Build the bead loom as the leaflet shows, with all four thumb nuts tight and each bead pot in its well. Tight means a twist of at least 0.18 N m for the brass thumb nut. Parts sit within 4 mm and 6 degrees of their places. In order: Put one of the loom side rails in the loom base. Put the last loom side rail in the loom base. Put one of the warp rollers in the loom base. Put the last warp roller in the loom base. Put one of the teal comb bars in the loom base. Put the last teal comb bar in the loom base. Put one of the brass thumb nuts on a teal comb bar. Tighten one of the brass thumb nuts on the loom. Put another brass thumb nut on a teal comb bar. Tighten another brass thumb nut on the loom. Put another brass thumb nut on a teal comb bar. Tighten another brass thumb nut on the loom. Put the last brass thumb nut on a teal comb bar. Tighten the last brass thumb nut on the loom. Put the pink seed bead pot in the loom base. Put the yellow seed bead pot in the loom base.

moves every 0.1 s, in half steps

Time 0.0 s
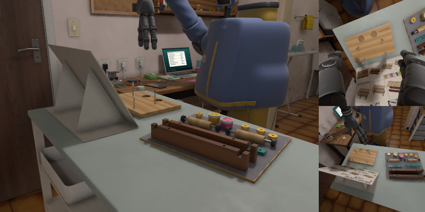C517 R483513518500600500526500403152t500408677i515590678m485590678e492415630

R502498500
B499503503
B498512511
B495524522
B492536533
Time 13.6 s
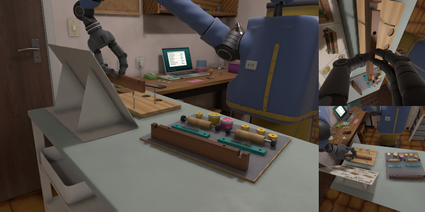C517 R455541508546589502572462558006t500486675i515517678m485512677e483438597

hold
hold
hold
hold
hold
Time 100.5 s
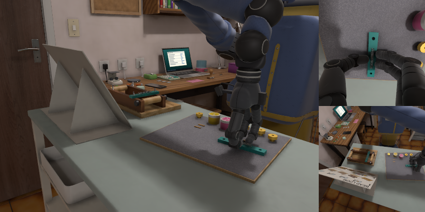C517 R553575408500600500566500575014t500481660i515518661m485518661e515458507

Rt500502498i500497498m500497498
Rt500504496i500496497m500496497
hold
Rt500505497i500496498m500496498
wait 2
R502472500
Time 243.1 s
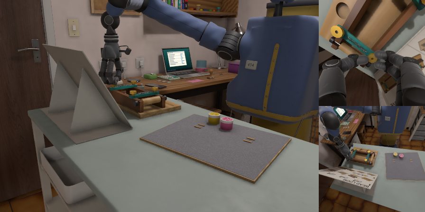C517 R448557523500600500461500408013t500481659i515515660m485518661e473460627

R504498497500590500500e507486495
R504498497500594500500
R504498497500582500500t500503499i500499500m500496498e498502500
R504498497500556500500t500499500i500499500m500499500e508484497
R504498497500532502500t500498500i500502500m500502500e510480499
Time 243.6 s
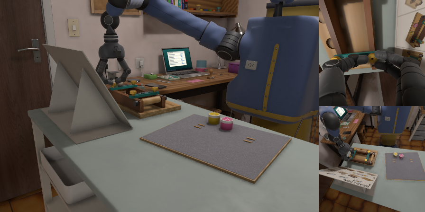C517 R448557522501600500409501459013t500480659i515515661m485518661e474456626

Rt500497500i500503500m500503500
R504498499t500496500i500504500m500504500
Rt500498500i500505500
Rm500501500
R504496501500492500500
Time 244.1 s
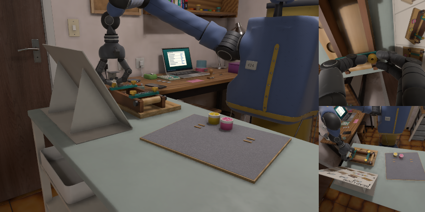C517 R448557522500600500407500464021t500477659i515519660m485521661e475455626

R502496502500478500500t500501500
R502496500500454500500e508484499
R502496500500426500500e514474496
R502496500500410500500
R502498502500406500500e506488497
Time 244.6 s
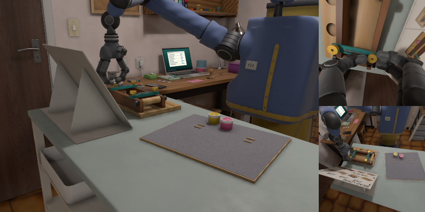C517 R448557522500600500437500422021t500478659i515521661m485521661e477451626

R500498502500404500500
R502496500500404500500e507486495
R502496500500406500500
R502496500500406500500e509484495
R500498500500404500500
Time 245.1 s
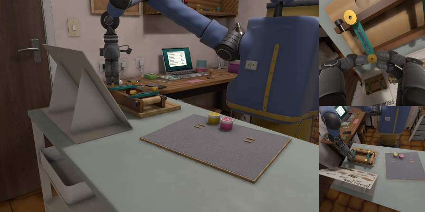C517 R447557522501600500521500402021t500478659i515521661m485521661e480446625

R500496500500404502500e509484493
R502496498498406502500
R502496500500406500500e509484491
R502496500500404500500
R502496498500402500500e513480488
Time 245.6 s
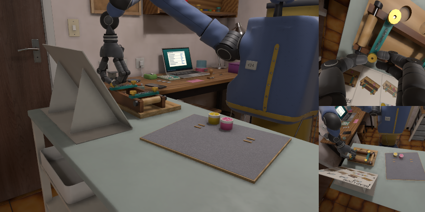C517 R447557522500600500590500456021t500478659i515521661m485521661e483441623

R504498497500400500500
R504496497500400502500e512480486
R502496498500402502500
R502496500500404500500
R504498499500404500500
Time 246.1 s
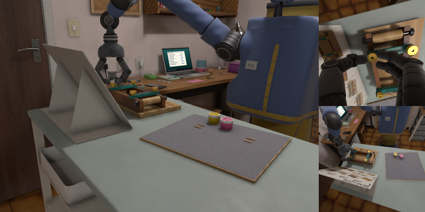C517 R447557522500600500589500545021t500478659i515521661m485521661e487435619

R504496499500404500500e502496498
R504496499500406500500
R504498499500406500500e496504501
R504496499498404500500e494508503
R504496499498404500500e494508503
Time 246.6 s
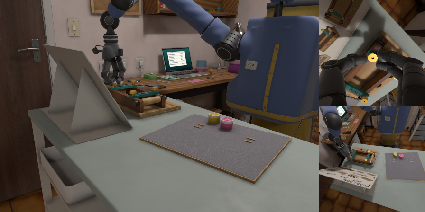C517 R447557522500600500529500596021t500478659i515521661m485521661e488434619

R504496499500406500500e496506499
R504498499500406502500e496506499
R504498499500404502500e496504501
R504498501500404500500e496504501
R504498501500406500500e496506501
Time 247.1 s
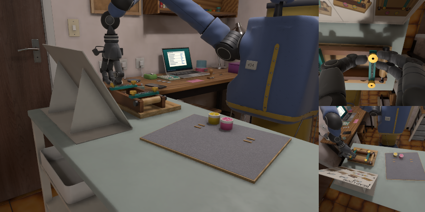C517 R448557522500600500443500582021t500478659i515521661m485521661e488434619

R504498501500408500500t500503500i500497500m500497500e494508501
R504498501500426500500t500505500i500494500m500494500e488516504
R504498499500452500500e481526509
R502498500500476500500t500504500i500495500m500495500
R502498500500492500500t500501498i500497498m500496498
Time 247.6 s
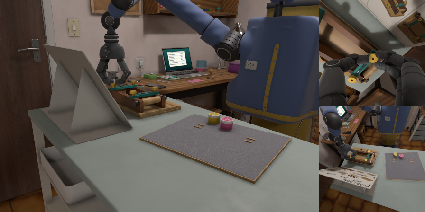C517 R448557522500600500404500530014t500481659i515517661m485517661e486437621

Rt500506496i500494496m500494496
Rt500509494i500492494m500491494
R504498497500502500500t500508495i500492495m500492495e492512499
R504498497500534500500t500509496i500491496m500491496e481530507
R504498497500574500500t500508496
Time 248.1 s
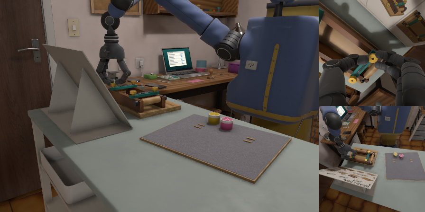C517 R448557522500600500405500532013t500481658i515517660m485518661e484439622

R504498497500594500500i500491496
R504498497500600500500
R504498497500602500500i500492496e484524502
R504498497500600500500
R504498497500600500500t500507497m500492496
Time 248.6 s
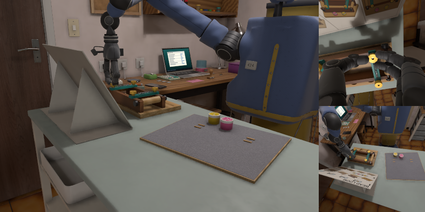C517 R447557522500600500473500596013t500482658i515517661m485518661e480445624

R502498498500600500500e484524504
R504498499500600500500
R504498499500602500500
R504498499500602500500e488522504
R504498499500600500500
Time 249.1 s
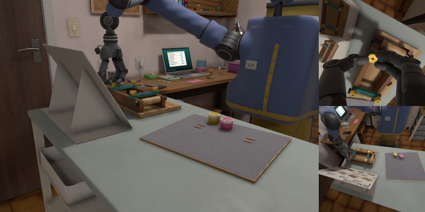C517 R447557522500600500554500584013t500481658i515517661m485517661e477451625

R504498499500600500500
R504498499500600500500e490520501
R504498499500600500500
R506498499500598500500e490518501
R506498499500596500500
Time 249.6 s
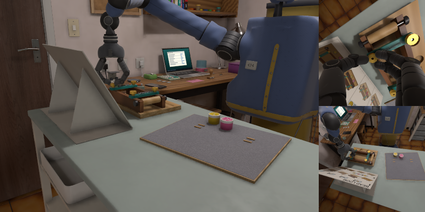C517 R447557522500600500600500499013t500481658i515517661m485517661e475455626

R506498499500596500500e492516501
R506498499500596498500
R506498499500596498500
R506498499500594500500e492516501
R506498499500594500500
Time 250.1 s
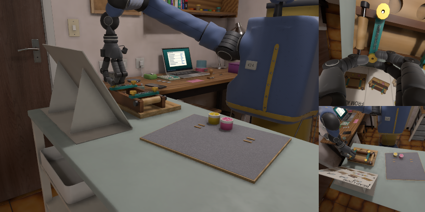C517 R447557523500600500569500427013t500481658i515517661m485517661e473459627

R506498499500596500500
R506498499500596500500e494512501
R506498497500594500500e500498500
R506498497498592500500
R506498497498592500500e496512503
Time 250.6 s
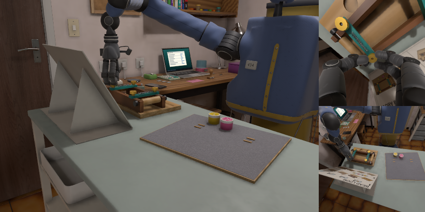C517 R447557523500600500480500402013t500481658i515516661m485517661e472460627

R506498497500592500500e504492497
R506498497500592500500e508484497
R506498497500594500500
R506498497500582500500t500503499i500497499m500496498e498502500
R506498497500556500500t500499500i500499500m500499500e506486499
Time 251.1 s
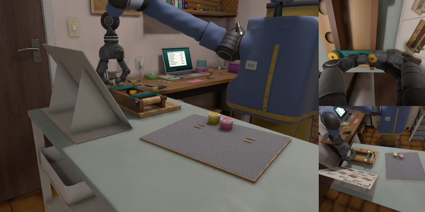C517 R448557522500600500414500449013t500481658i515516661m485517661e473458627

R506498497500532500500t500498500i500502500m500501500e508482499
Rt500497500i500503500m500503500
Rt500496500i500504500m500503500
Rt500498500
Rm500502500
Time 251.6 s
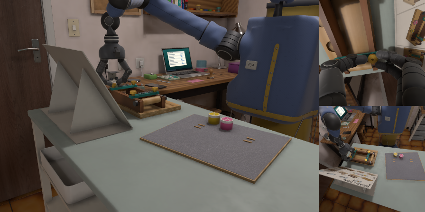C517 R448558522501600500408501461020t500477658i515520661m485520661e475455626

R502496500500492502500i500502500
R502494500500478502500m500501499
R502494500500454500500e510482499
R502494502500426500500i500500499m500500499e514474496
R502494502500410500500
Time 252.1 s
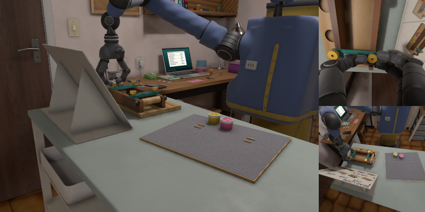C517 R448557522500600500421500439022t500477658i515522661m485521660e477452626

R502496500500406500500e508488497
R500498500500406500500
R502496500500406500500e507486495
R502496500500406500500
R502496500500406502500e507484495
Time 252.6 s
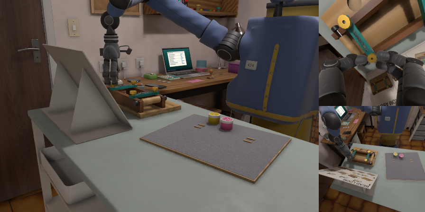C517 R448557522500600500505500400021t500477659i515521660m485521660e479447625

R500498500500406500500
R500496500500404500500e509484493
R502498500500402500500
R502496498500402502500e511482490
R502496498500402502500
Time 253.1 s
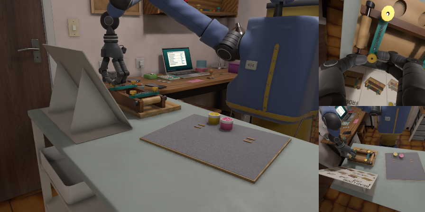C517 R447557522500600500577500436021t500477659i515521660m485521660e482442623

R502496498500402500500e513480490
R504496499500402500500
R504496499500402500500e513480488
R502496498500402500500
R504498497500404502500
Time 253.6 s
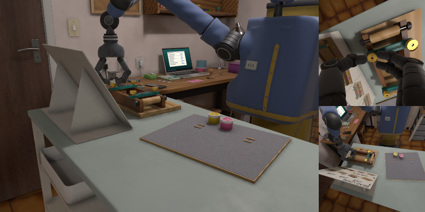C517 R447557522500600500597500522021t500477659i515521660m485521660e486436620

R504498499500404502500
R504496499500406500500e501496496
R504496499500406500500e496504499
R504498499500406500500e496506501
R504498499500406500500e496504499
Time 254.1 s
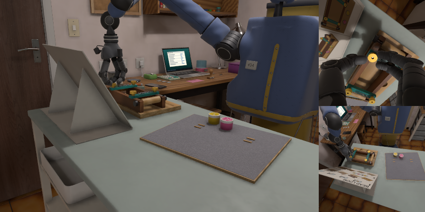C517 R447557522500600500535500594021t500477659i515521660m485521660e488434619

R504496499500406500500e496504499
R504496499500404500500e496504501
R504498499500404500500e496506501
R504498501500406500500e496506501
R504498501500406502500e496506501
